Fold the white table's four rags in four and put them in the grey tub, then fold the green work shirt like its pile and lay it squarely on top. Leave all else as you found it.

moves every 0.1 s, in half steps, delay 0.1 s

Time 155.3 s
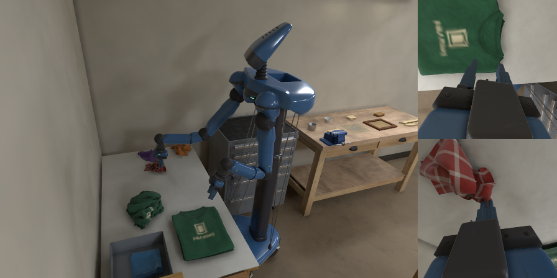C528 R422782662500600500600500491004e500723679 L510760557463593496493501600045e595741593

R500430497499500502500 L484504541504520521500
R499428494498500506500 L483502543504520521500
R503428490497500510500 L481500546505518522500
R505430484497500513500 L479500548505516522500
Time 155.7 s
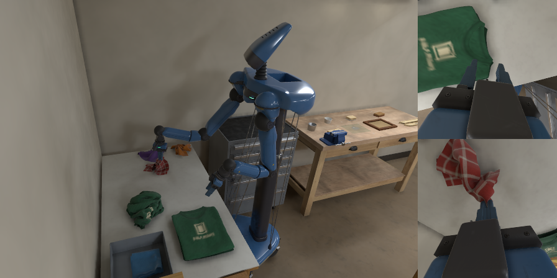C528 R422766661497600499600503491004e500723678 L506761566449586504508500600045e603739596

R508430478497500513500 L478500549505516522500
R507430472496500515500 L475500550505516522500
R505432471495500519500 L473502550505518522500
R507432469494500523500 L473502550504518524500
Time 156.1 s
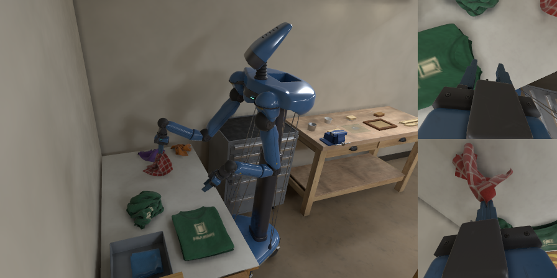C528 R423750657486599496599514490003e502724677 L501761577437576515521498598045e610737597

R508432471493498525500 L473500550505516525500
R510434472492500522500 L473500550507516523500
R513436472495500519500 L473502550508518522500
R514440473495500519500 L470504550511520522500
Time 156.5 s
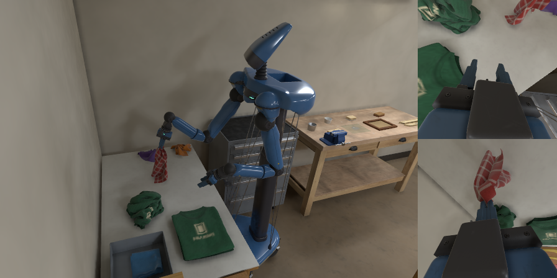C528 R425735650469595491595530489003e506726675 L495761588427563526533499594045e613736595

R514440473494500521500 L465504549512518523500
R519440474494500521500 L464506548512518523500
R523442472495500522500 L464506548512518523500
R525444472495500522500 L464508548511518524500
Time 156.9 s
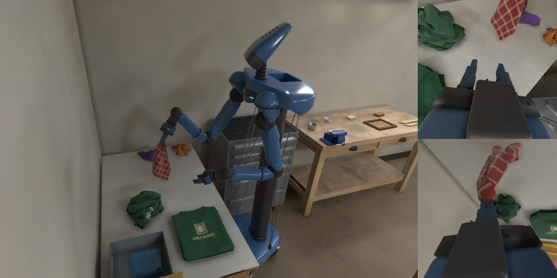C528 R429722644455588487589544488003e508727672 L487763599422547541546498589045e611737593

R526446475495500519500 L466508545511518522500
R515468484497500510500 L479504526507512513500
hold
hold
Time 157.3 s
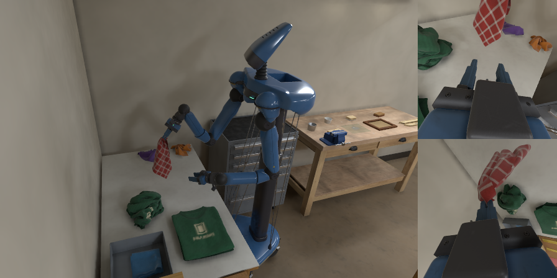C528 R434711639444581484583555486003e510727669 L481764607422532553556500583045e605739590

hold
R502498501
hold
L500500500
